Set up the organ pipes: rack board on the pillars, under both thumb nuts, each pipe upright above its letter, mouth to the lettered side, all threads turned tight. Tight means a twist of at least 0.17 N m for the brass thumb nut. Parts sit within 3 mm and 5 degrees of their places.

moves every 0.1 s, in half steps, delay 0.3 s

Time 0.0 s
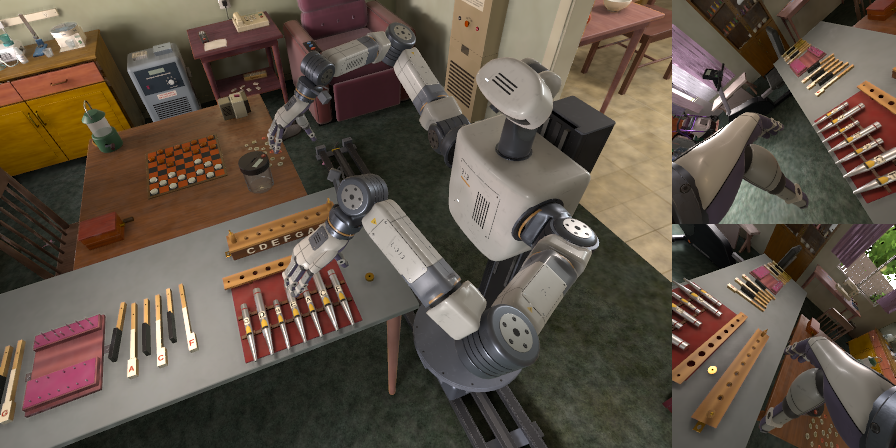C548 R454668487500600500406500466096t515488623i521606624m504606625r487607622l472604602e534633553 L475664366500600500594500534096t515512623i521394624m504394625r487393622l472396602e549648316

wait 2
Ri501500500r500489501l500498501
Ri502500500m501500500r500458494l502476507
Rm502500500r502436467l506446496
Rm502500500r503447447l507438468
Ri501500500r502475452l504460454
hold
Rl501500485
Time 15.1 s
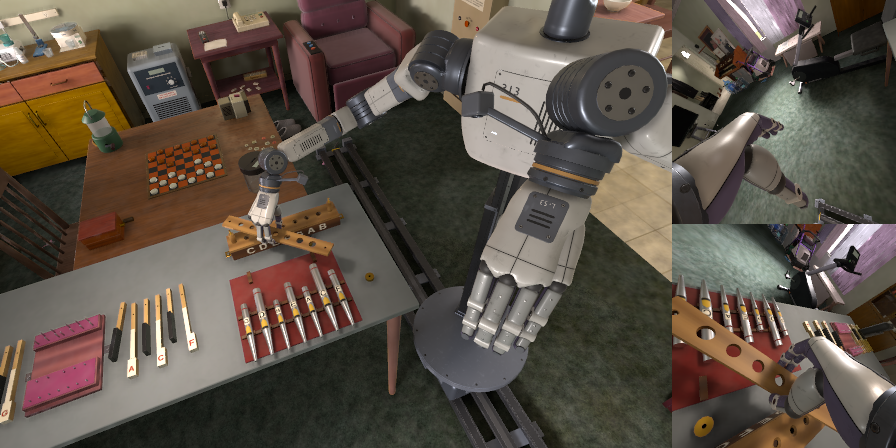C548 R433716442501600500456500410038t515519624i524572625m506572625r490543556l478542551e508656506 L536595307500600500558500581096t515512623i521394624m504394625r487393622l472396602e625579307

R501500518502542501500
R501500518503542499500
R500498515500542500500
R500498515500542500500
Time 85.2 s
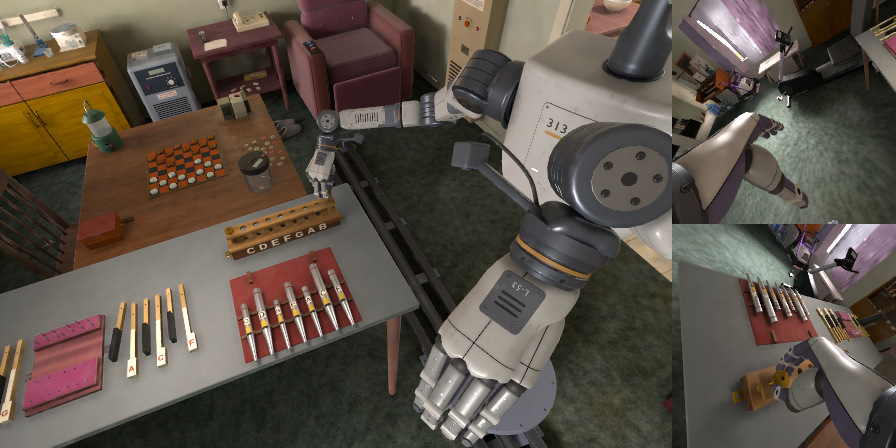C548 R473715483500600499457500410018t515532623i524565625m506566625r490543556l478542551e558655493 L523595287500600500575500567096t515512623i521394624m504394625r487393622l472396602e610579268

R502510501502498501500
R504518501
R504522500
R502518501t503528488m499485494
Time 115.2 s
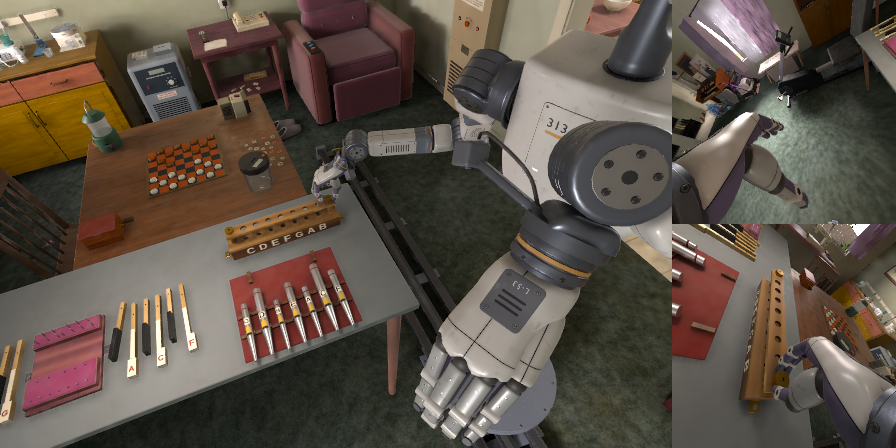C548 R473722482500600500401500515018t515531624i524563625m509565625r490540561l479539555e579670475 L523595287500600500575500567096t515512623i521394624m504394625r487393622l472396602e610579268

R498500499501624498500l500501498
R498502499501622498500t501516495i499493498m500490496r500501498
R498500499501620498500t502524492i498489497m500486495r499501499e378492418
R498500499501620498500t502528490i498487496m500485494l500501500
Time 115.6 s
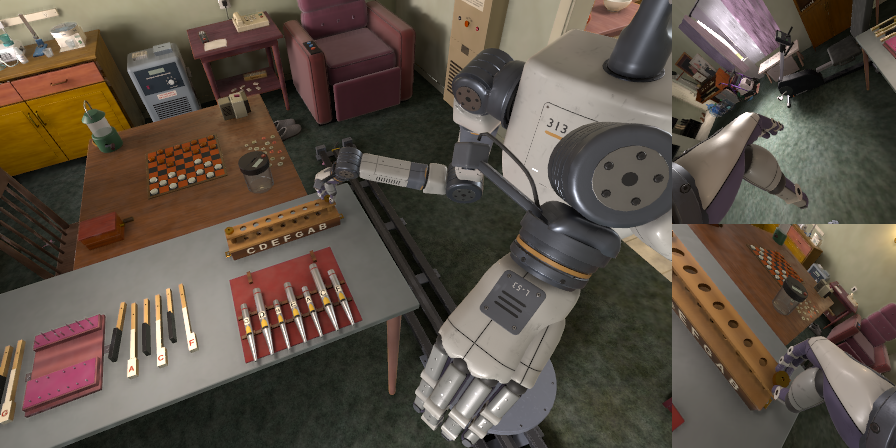C548 R473722482499600500443500582019t515531624i524564625m506565625r490540558l479539552e568684445 L523595287500600500575500567096t515512623i521394624m504394625r487393622l472396602e610579268

R498500499501606498500t501513496i499494498m500493497
R499500497498582499500t500499500i500501500m499500500r501500500l500499500
R499500497498532499500t500497500i500503500m499502500l500499500
R501500498498482499500t500495500i500505500m499504500
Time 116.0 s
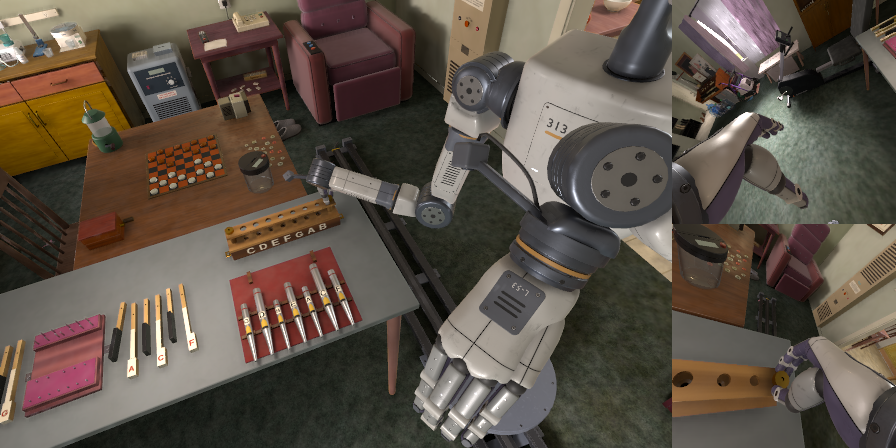C548 R472722482499600501522500598019t515530624i524563625m506565625r490542557l479540551e545683427 L523595287500600500575500567096t515512623i521394624m504394625r487393622l472396602e610579268

R503502499501434498500t500492500i500507500m500506500r500498502l500500503
R502502501500402500500i500507500m501506500r499499506e605530540
R502502501500384500500i500503500l501499506
R502502501498380499500r500500504
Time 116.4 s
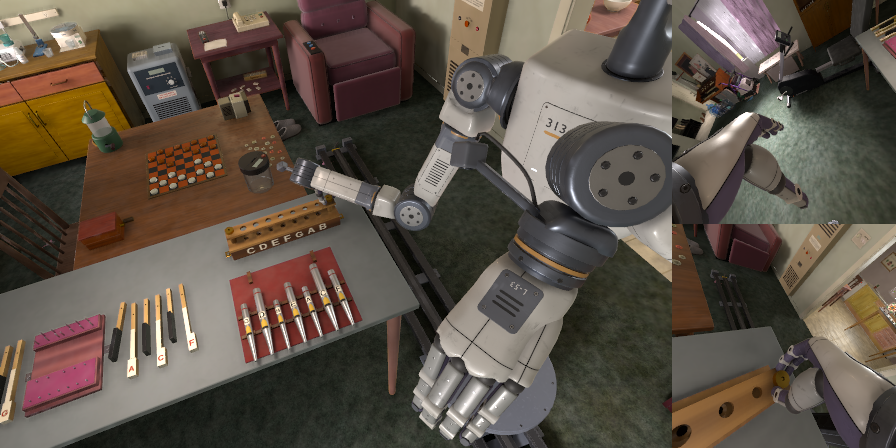C548 R472722482499600501552500585023t515529624i524566625m506567625r491542557l478540551e536680424 L523595287500600500575500567096t515512623i521394624m504394625r487393622l472396602e610579268

R502500501500376500500r500500502l500500502e618498599
R499500502500376500500r500500502l500500502
R501500503500378500500r500500502
R499500502498378499500m500499500r500500502
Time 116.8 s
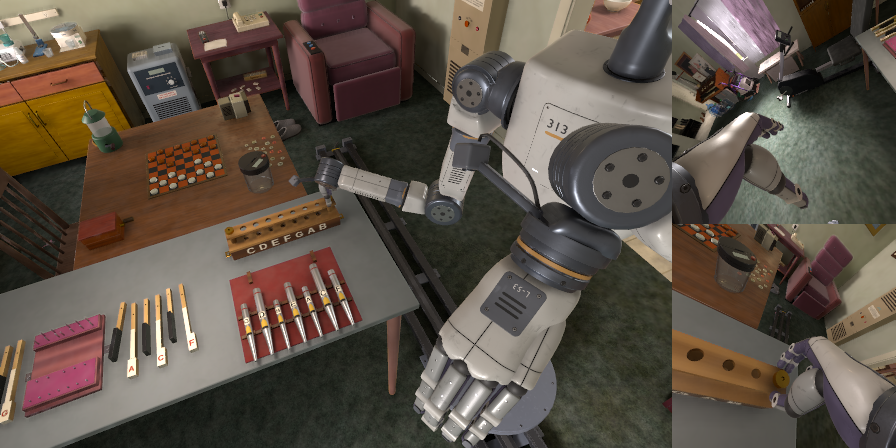C548 R473722482500600500479500598036t515521624i524572625m506572625r490540562l479539557e557685434 L523595287500600500575500567096t515512623i521394624m504394625r487393622l472396602e610579268

R501500503497380501500r500500502l500500502
R499500502497384501500
R501500503497392501500
R499500502498396499500
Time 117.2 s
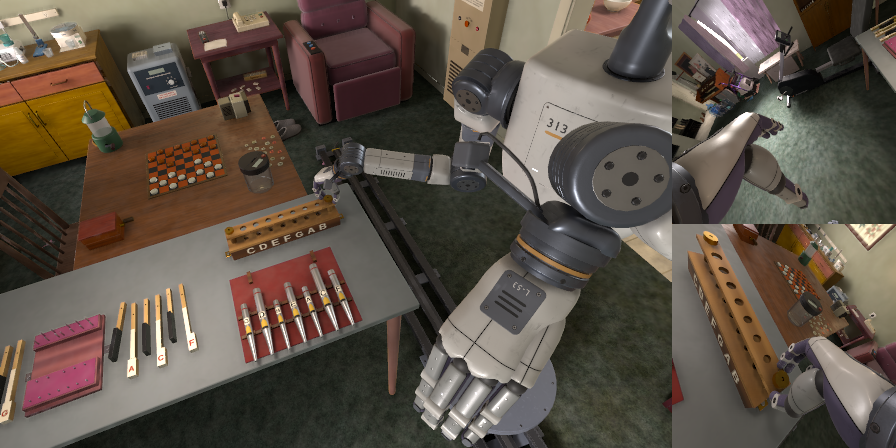C548 R473722482501600501413500550037t515521624i524572625m506573625r490540565l479539558e576679459 L523595287500600500575500567096t515512623i521394624m504394625r487393622l472396602e610579268

R499502502498400499500e444408596
R497502501498400499500
R497500501498400499500m500499500
R497500501498408499500t500511500i500489500m500488500
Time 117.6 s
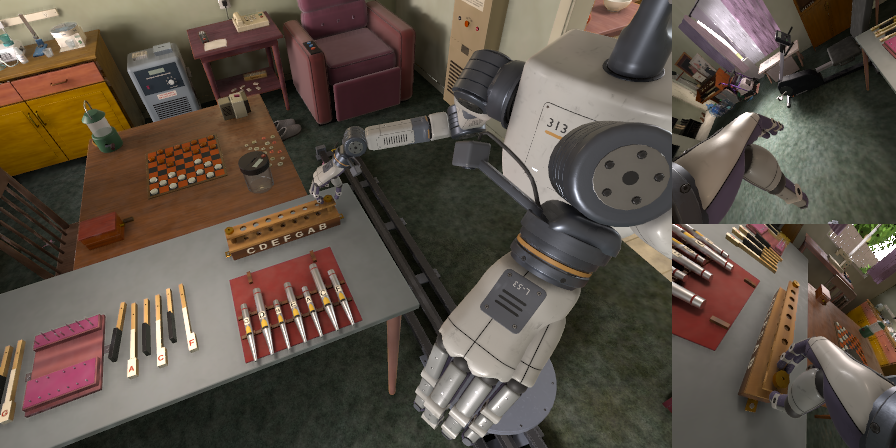C548 R473722482500600501403500477036t515521624i524572625m506572625r490540566l478539560e576658490 L523595287500600500575500567096t515512623i521394624m504394625r487393622l472396602e610579268

R497500501498422499500
R497500501500450500500t500511500i500489500m500489500
R499500502500476500500t500498500m500501500
Rt500510497i499496498m500495497r500500499l501500499
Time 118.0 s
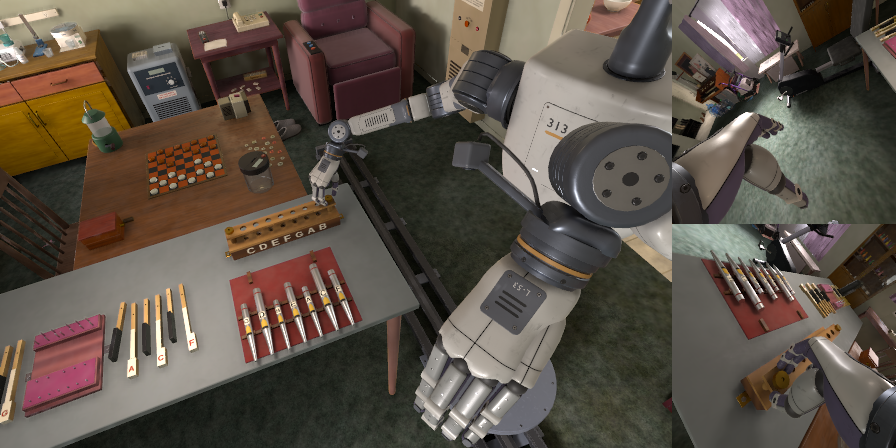C548 R473722482500600501438500421032t515523624i524570625m506569625r490540566l478539560e562649498 L523595287500600500575500567096t515512623i521394624m504394625r487393622l472396602e610579268

Rt502528489i497489495m499487493r500500497l501500497
Rt504541480i496481492m499479489
Rt503533486i497484494m499482492r500500497
Rt502529488i498485495m499483493r500500497l501501497
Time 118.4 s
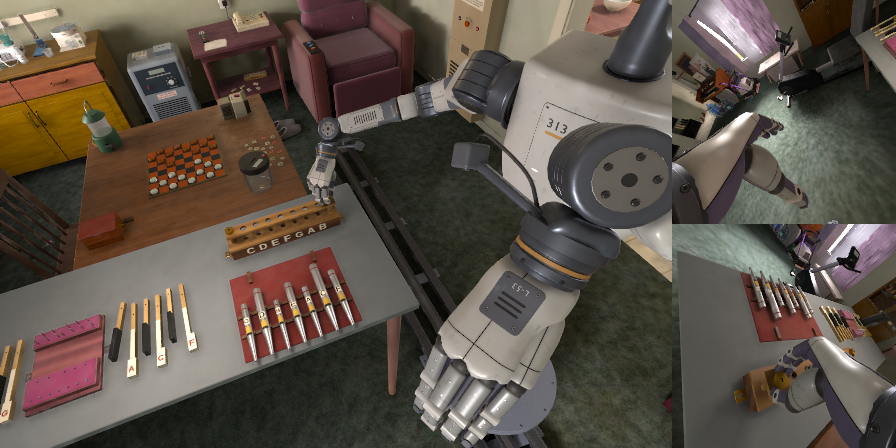C548 R473722482499600500458500409021t516527624i525563626m507564626r490540566l478539560e556649498 L523595287500600500575500567096t515512623i521394624m504394625r487393622l472396602e610579268

hold
Rt502533485i497484494m498481491r500500497
R499500502500504500500t502529488i497486495m498483492r500500497l500500498
R500500500500520500500l500500498
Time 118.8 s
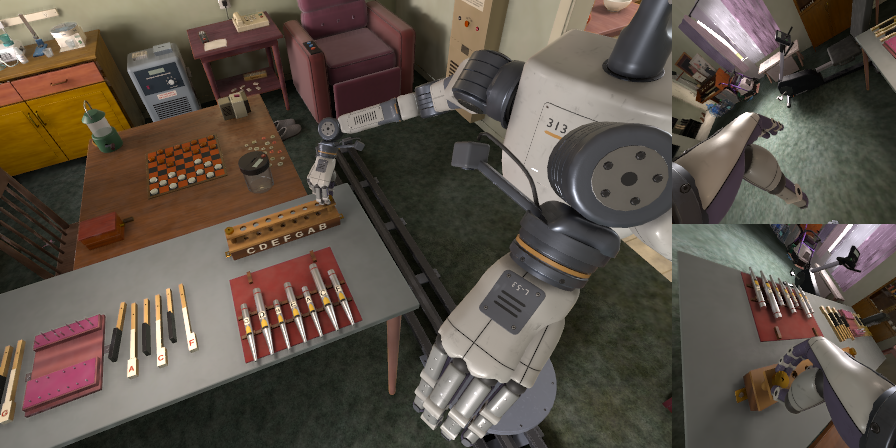C548 R473722482500600500458500409018t516530624i524562625m508564625r490540563l479539557e556649498 L523595287500600500575500567096t515512623i521394624m504394625r487393622l472396602e610579268

R500500500500542500500t502533485i497484494m497481491r500501497l500500498
R502500501500570500500t503537482i497482493m498479490l500501498
R502502501501588498500t502530488i497486495m499483493
R503500499500596500500t502529488m499484493r499501499e577534470
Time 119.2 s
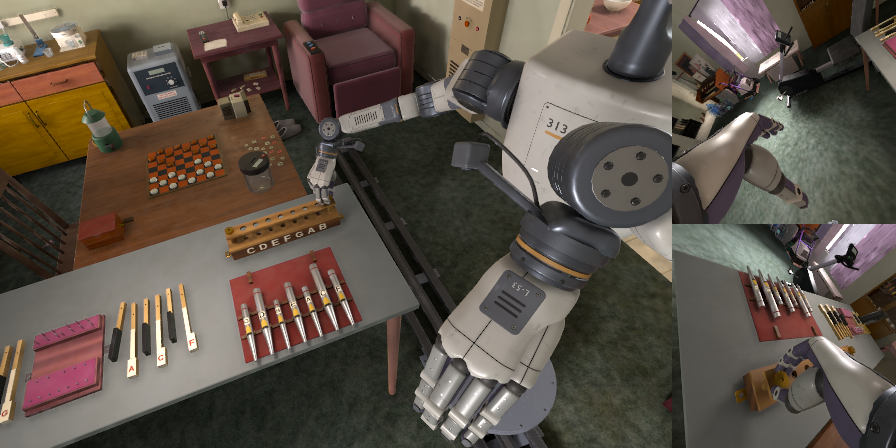C548 R473722482500600500453500412018t516530624i524562625m508564625r491540559l479540554e558649498 L523595287500600500575500567096t515512623i521394624m504394625r487393622l472396602e610579268

R503502499500598500500t503535484i496483494m496480491l500501499e572560445
R501502498500598500500t504539481i497481492m497478489r499501499e561582417
R501502498502600501500t504540479i497479491m499478488r500501499
R500500500502602501500m502480489e521590383
